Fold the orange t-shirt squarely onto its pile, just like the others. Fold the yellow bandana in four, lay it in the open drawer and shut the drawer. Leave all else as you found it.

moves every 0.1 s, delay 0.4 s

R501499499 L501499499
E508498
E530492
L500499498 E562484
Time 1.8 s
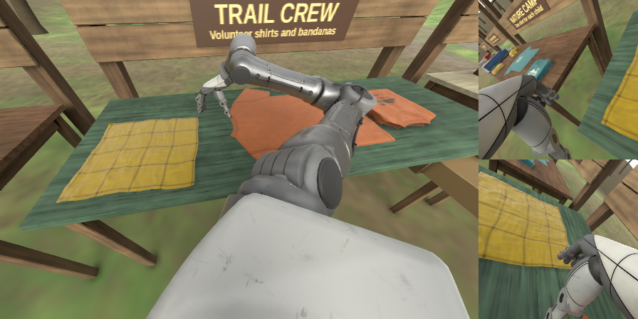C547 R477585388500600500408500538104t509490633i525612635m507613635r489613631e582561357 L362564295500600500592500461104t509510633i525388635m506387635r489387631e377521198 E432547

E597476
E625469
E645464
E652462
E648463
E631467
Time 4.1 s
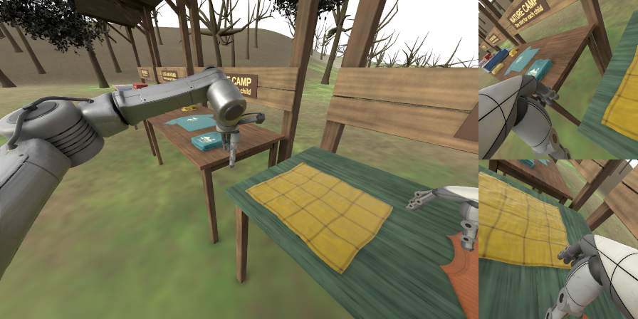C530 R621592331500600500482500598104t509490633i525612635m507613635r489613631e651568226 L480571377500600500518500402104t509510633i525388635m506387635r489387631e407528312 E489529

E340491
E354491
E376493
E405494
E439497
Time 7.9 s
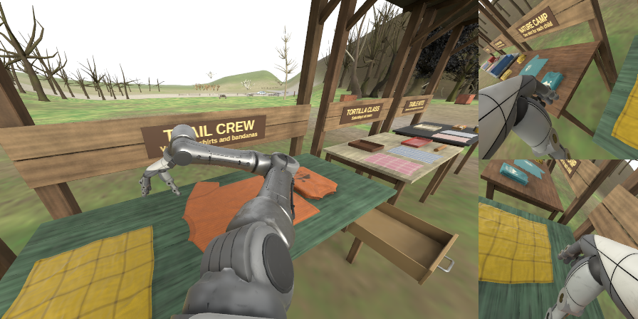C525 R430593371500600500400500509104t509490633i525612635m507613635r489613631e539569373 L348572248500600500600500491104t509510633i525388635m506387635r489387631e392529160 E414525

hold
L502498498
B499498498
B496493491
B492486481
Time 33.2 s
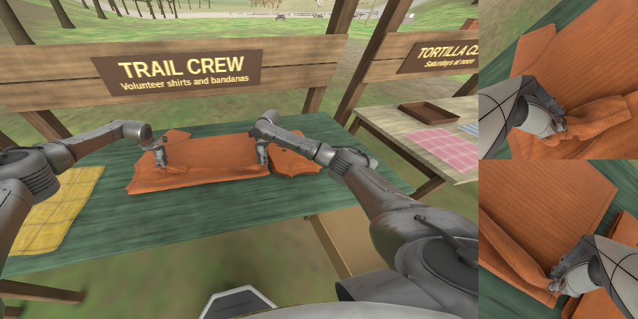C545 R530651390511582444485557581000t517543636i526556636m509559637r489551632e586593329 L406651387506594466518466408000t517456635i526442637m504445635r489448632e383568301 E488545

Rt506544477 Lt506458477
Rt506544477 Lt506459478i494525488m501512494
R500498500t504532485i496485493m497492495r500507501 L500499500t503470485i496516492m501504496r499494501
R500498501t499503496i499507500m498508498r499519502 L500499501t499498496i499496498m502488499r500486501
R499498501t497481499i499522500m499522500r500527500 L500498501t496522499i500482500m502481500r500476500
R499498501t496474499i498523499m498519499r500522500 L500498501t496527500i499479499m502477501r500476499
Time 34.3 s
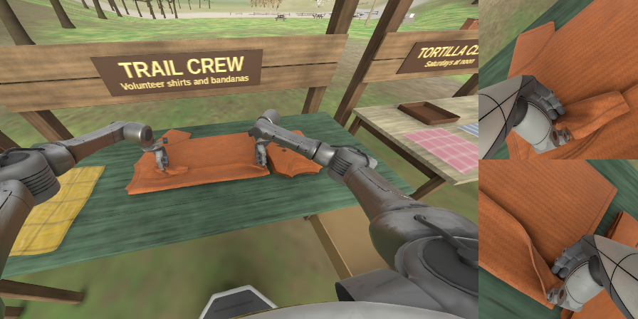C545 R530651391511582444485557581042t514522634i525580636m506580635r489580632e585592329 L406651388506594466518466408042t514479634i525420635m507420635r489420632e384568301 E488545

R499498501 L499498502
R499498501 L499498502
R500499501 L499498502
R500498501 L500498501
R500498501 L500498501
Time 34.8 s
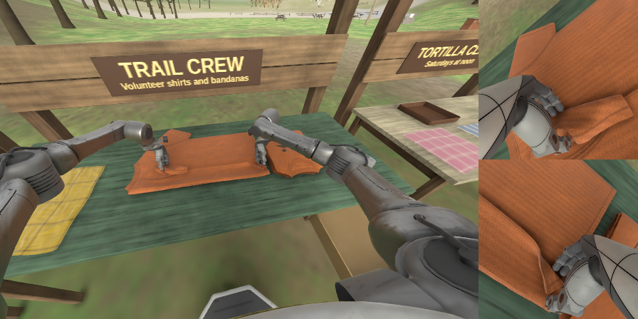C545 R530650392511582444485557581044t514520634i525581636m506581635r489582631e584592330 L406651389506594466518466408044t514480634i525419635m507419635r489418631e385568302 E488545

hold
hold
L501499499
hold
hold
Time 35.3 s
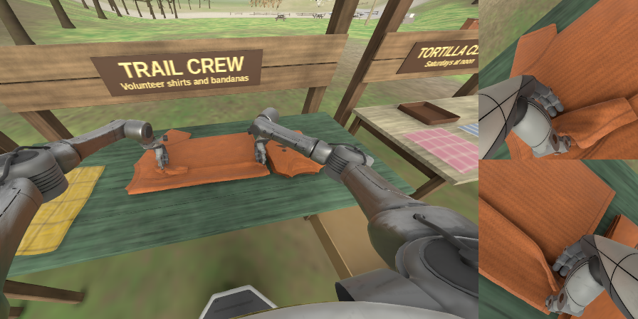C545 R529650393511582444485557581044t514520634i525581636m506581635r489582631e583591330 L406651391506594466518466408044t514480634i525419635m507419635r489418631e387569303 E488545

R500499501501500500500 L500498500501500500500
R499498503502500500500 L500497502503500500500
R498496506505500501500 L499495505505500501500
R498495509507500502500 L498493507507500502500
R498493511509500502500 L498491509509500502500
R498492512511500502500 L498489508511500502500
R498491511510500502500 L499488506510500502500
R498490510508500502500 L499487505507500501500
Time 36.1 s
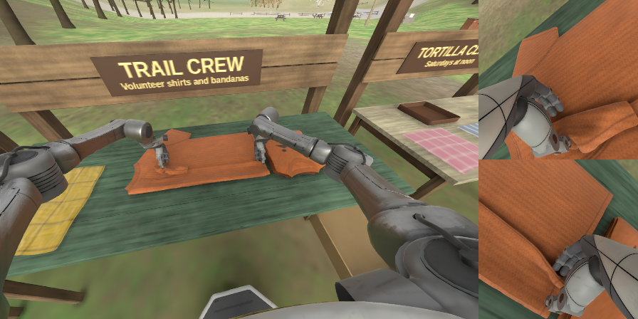C545 R529649396510585448484553583044t514520634i525581636m506581635r489582631e584591330 L405650393506595471518470406044t514480634i525419635m507419635r489418631e386568303 E488545

R498488510507500502500e500494502 L499487504505500501500
R498487510507500502500 L500487503505500501500
R498485508507500501500 L500486502505500501500
R498483507507500501500 L500484501504500501500
R499481507508500501500 L499483501504500501500
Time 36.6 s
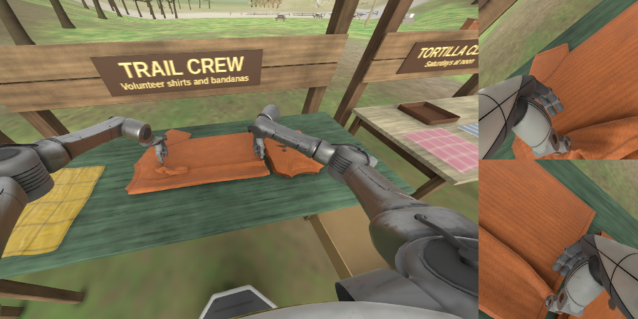C545 R528645403507592462483539591044t514520634i525581636m506581635r489582631e586590330 L404645398503599486519485403044t514480634i525419635m507419635r489418631e382564301 E488545

R499480506507500502500 L500482501505500501500
R499481504506500502500 L500483500504500501500
R499482503506500501500 L500484499504500501500
R500485502505500501500 L500487499
R500488500503500501500 L500490499502500500500
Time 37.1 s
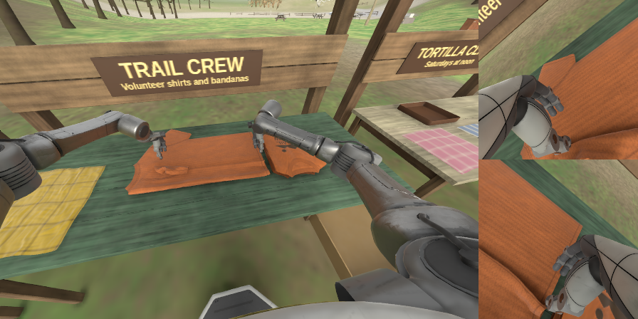C545 R527639408506596473482527594044t514520634i525581636m506581635r489582631e588589330 L404639400501600493519493402044t514480634i525419635m507419635r489418631e380561299 E488545

R500492500 L501494499
R500496499501500500500 L501497498501500500500
hold
hold
Li500499500m500499500
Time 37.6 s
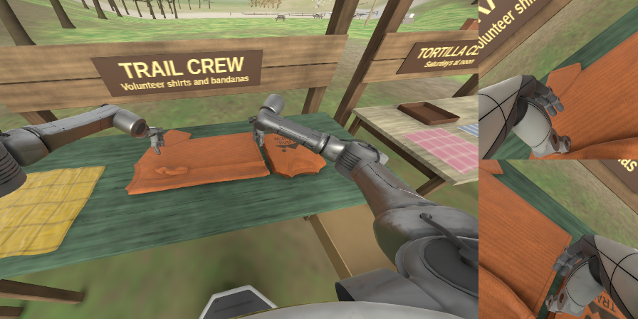C545 R526630410503598482481518597044t514520634i525581636m506581635r489582631e590587330 L404631401500600499519499402044t514480634i525419635m507419635r489418631e377556298 E488545

L503499495502500500500t499504500i500496500m500496500r500496500
L506499491503500501500t499507500i500492500m500492500r500493500
L508499486505500501500t498510500i500490500m500490500r500490500
L511500482507500502500t498509500i500491500m500491500r500491500
L513503478509500502500e490495490
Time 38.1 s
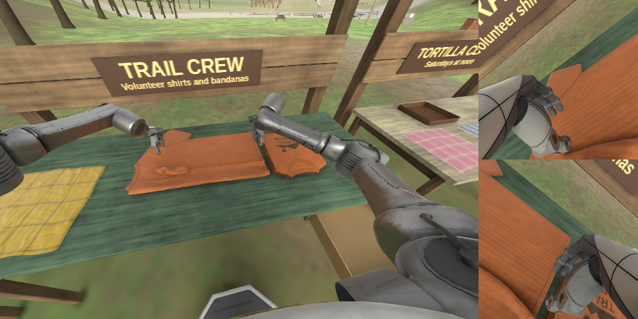C545 R526630410503598483481517597044t514520634i525581636m506581635r489582631e591587329 L404631400500600500519500402045t514480634i525419635m507419635r489418631e376556297 E488545

L514505478510500502500e491498491
L512506478510500502500
L511508480510500502500
L509507483510500502500
L508510485510500502500
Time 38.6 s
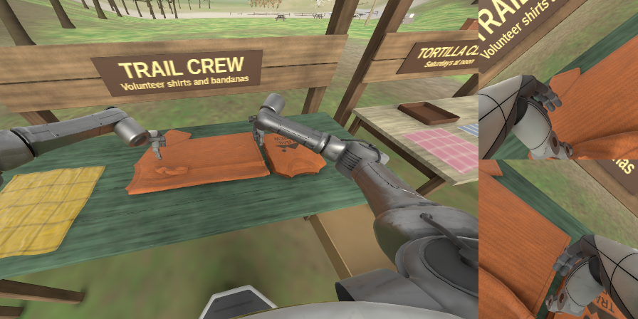C545 R526630410503598483481517597044t514520634i525581636m506581635r489582631e591587329 L408632394498599511519511402068t512491634i525407635m507407635r489406631e371553293 E488545

L505510488508500502500
L503512490505500501500
L502515492
L502518493
L501518494
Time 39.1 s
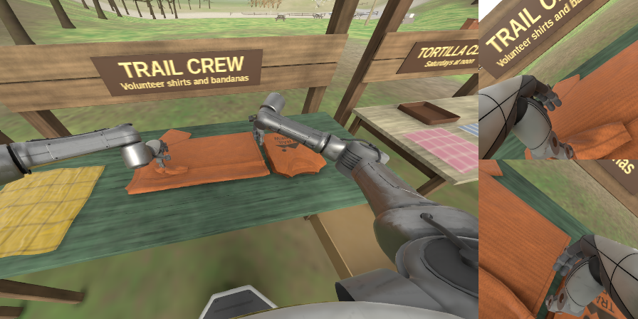C545 R526629410503598483481517597044t514520634i525581636m506581635r489582631e591587330 L413635385495595529518530406070t512492634i525406635m507406635r489406631e366557287 E488545

L501517495
L501513497
L501510498
L500505499
hold
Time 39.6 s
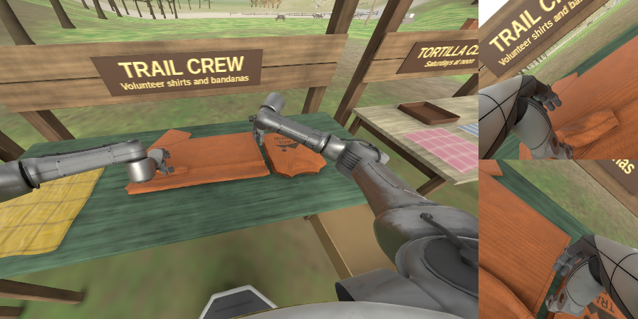C545 R526630410503598483481517597044t514520634i525581636m506581635r489582631e591587330 L414644382494594534518534408070t512492634i525406635m507406635r489406631e366566285 E488545

hold
hold
L500500501
L499502503
L499503505
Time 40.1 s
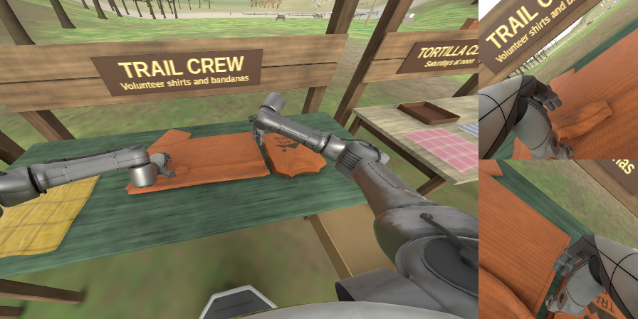C545 R526630410503598483481517597044t514520634i525581636m506581635r489582631e591587330 L414648381494594534518534408070t512492634i525406635m507406635r489406631e367568285 E488545

L499504506
L499503508
L498501510
L498499511
L498499511
L498499511
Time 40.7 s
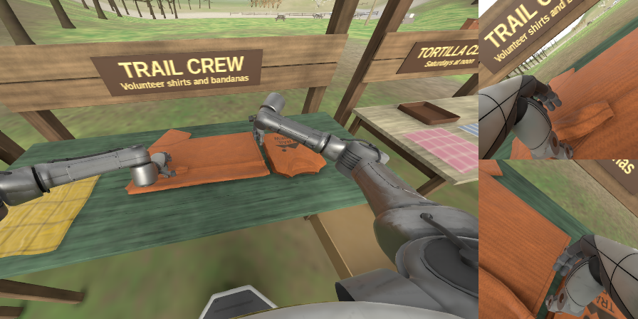C545 R526630410503598483481517597044t514520634i525581636m506581635r489582631e591587330 L414650384494594533518534408070t512492634i525406635m507406635r489406631e368569286 E488545

L497499512
L498499512
L499499512
L498499512
L497498512
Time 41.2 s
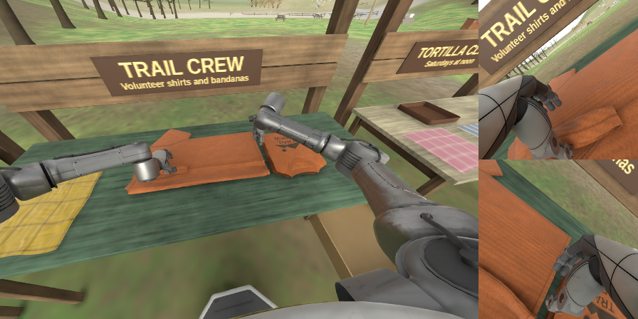C545 R526629410503598483481517597044t514520634i525581636m506581635r489582631e591587330 L413650390494594533518534408070t512492634i525406635m507406635r489406631e370569289 E488545

L498498512
L498499512
L498499512
L497499512
L498498512
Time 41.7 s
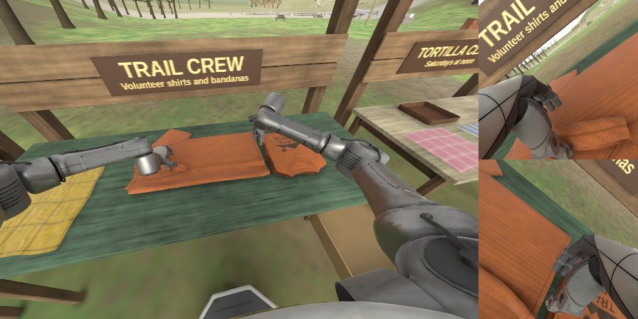C545 R526630410503598483481517597044t514520634i525581636m506581635r489582631e591587330 L411650397494594533518534408070t512492634i525406635m507406635r489406631e375569294 E488545

L498498512
L498498512
L497500512
L497500512
L497499512
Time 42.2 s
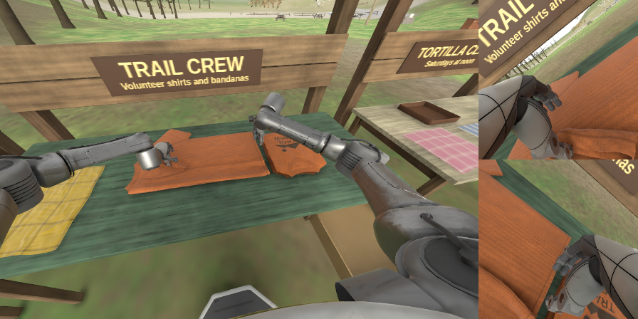C545 R526630410503598483481517597044t514520634i525581636m506581635r489582631e591587329 L410650404494594533518534408070t512492634i525406635m507406635r489406631e378569297 E488545

L498498512
L497498511
L498499511
L497499511
L497499512
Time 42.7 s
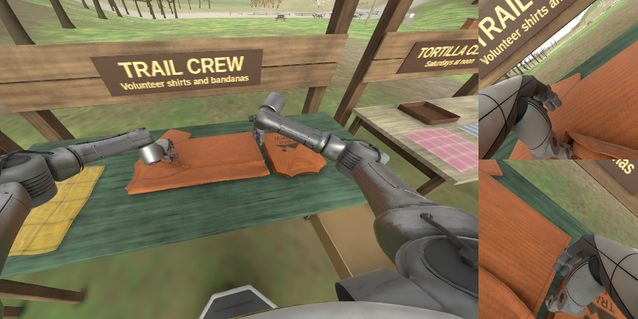C545 R526630410503598483481517597044t514520634i525581636m506581635r489582631e591587329 L409651411494594533518534408070t512492634i525406635m507406635r489406631e383569301 E488545

L498498511
L498498510
R500499499 L498498508
L499499506
L500498503
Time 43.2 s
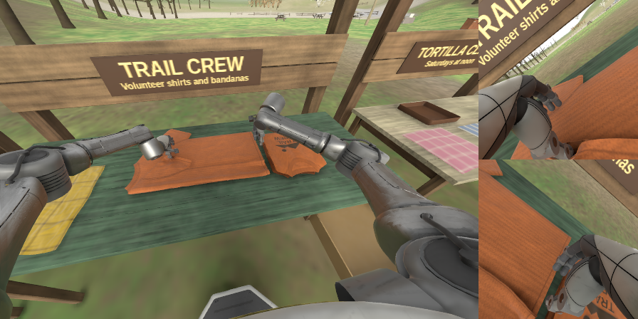C545 R526629410503598483481517597044t514520634i525581636m506581635r489582631e591587329 L407651418494594533518534408070t512492634i525406635m507406635r489406631e390569305 E488545

hold
L500498498
hold
hold
hold
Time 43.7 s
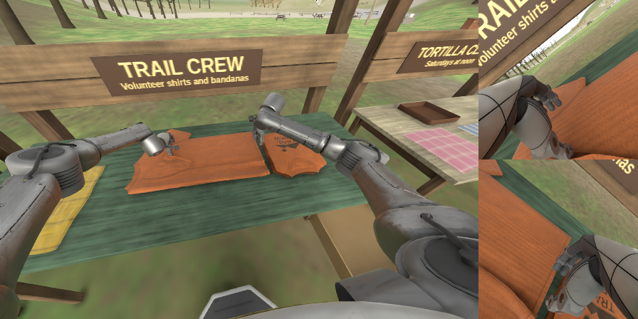C545 R526630410503598483481517597044t514520634i525581636m506581635r489582631e590587329 L407650423494594533518534408070t512492634i525406635m507406635r489406631e394570308 E488545

hold
L501500497
L501500496
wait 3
R500497499 L500494497499500500500t501496500i500504500m500503500r500503500
R500494499501500500500 L500489496498500500500t501493500i500507500m500507500r500507500
R500490498503500501500 L499482495497500500500t502490500i500510500m500510500r500510500
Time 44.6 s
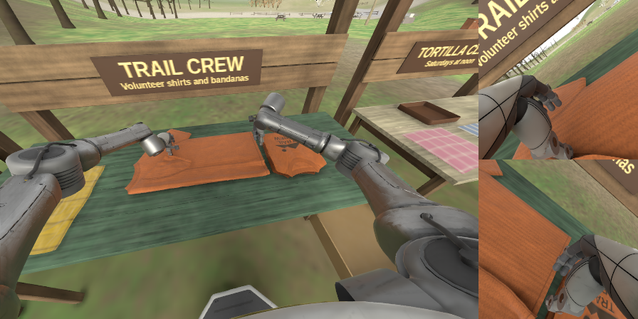C545 R526630410503598483481517597044t514520634i525581636m506581635r489582631e590587329 L407651423494594534518534408070t512492634i525406635m507406635r489406631e394570308 E488545

R500487498504500501500 L499478494496500499500t501496500i500505500m500506500r500505500
R500485498504500501500 L499472494494500498500t501497500i500505500m500505500r500505500
R500484499504500501500 L497469494493500498500t500497500i500504500m500504500r500504500
R500484500504500501500 L497468494493500499500i500503500
R500484500503500501500 L497467494492500498500t500497500i500502500m500501500
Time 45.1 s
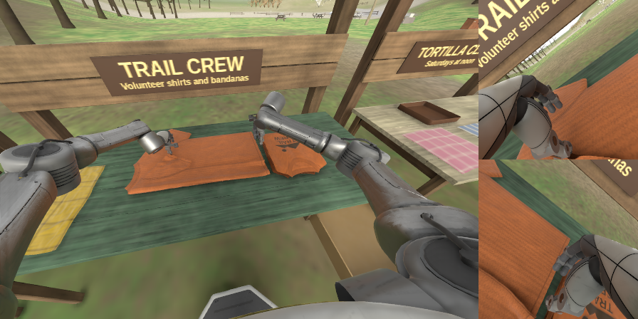C545 R526627410503599486481515597044t514520634i525581636m506581635r489582631e592586329 L406646422494595530518531407053t513484634i525415635m507415635r489414631e392565307 E488545

R500484500503500500500e501492502 L497467494492500498500t501488498i500507499m500503499
R500484499503500500500 L496468494492500498500t500499500i500501500m499500500
R500485500504500501500 L496468494492500498500i500498500
R500486500504500501500 L496468495492500498500m500499501
R500487500503500501500 L496471496493500498500
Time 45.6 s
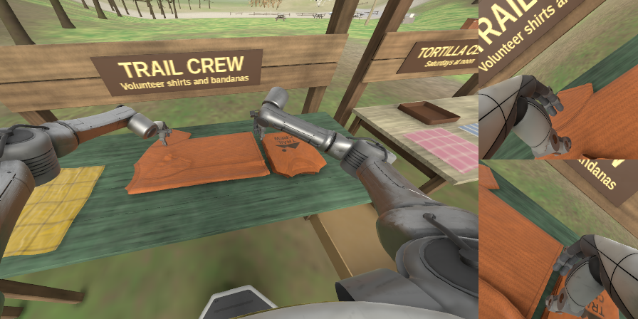C545 R526620411501600492481509598044t514520634i525581636m506581635r489582631e594585329 L405632420496598520518520404046t513481634i525419635m507419635r489418631e389557306 E488545

R500488500502500501500 L496475496493500499500
R500491500502500500500 L497480496495500499500
R500494500502500500500 L498486496497500499500
L499493497498500500500
hold
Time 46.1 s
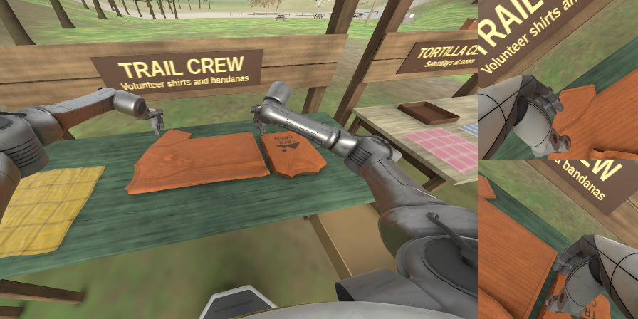C545 R526613412500600498481502598044t514520634i525581636m506581635r489582631e596582329 L402616417500600504519504402044t514479634i525419635m506419636r489418631e388549306 E488545

R500499498
hold
hold
hold
L499498499
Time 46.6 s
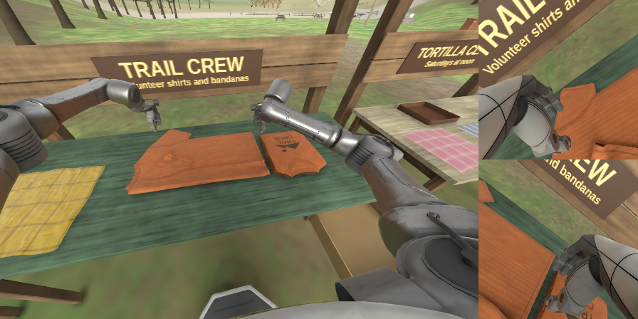C545 R526611412500600500481500598044t514520634i525581636m506581635r489582631e596582329 L402611416500600499519499402044t514479634i525419635m506419636r489418631e389548307 E488545

R499499499
hold
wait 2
B502500500
B507500500
R500499499 B516500500
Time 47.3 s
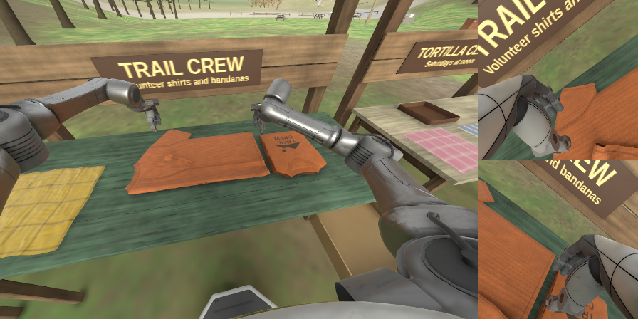C545 R526611412500600500481500598044t514520634i525581636m506581635r489582631e596582329 L401611417500600499519499402044t514479634i525419635m506419636r489418631e389548307 E488545

B524500500
B531500500
B538500500
B543500500
B546500500
B547500500
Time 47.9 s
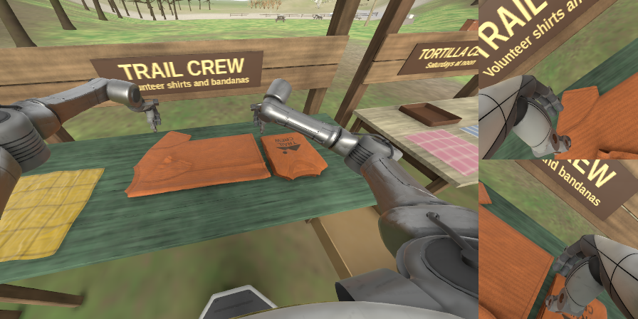C545 R525610413500600500481500598044t514520634i525581636m506581635r489582631e595582330 L401610417500600500519500402044t514479634i525419635m506419636r489418631e389548308 E488545

L500498498 B547500500
B546500500
B543500500
B538500500
B532500500
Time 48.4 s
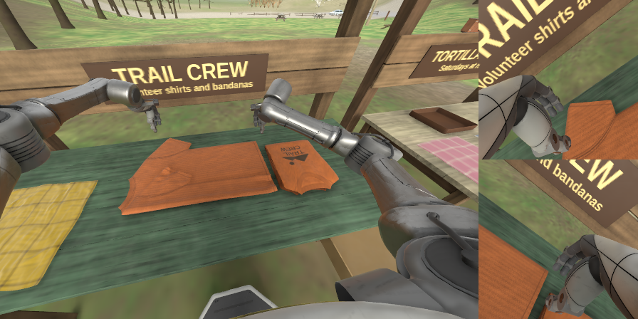C545 R526611412500600500481500598044t514520634i525581636m506581635r489582631e595582331 L401611417500600500519500402044t514479634i525419635m506419636r489418631e389548309 E488545

B525500500
B517500500
B508500500
hold
hold
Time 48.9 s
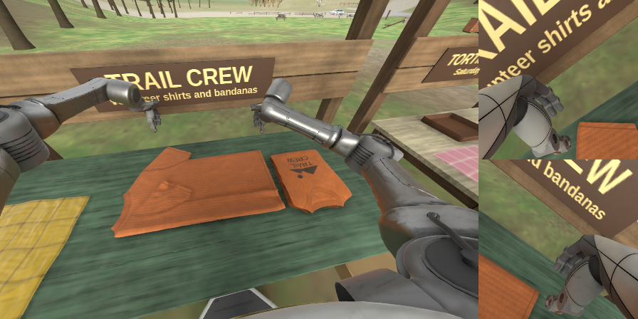C545 R526611411500600500481500598044t514520634i525581636m506581635r489582631e596582329 L401611416500600499519499402044t514479634i525419635m506419636r489418631e389547307 E488545

hold
hold
hold
hold
hold
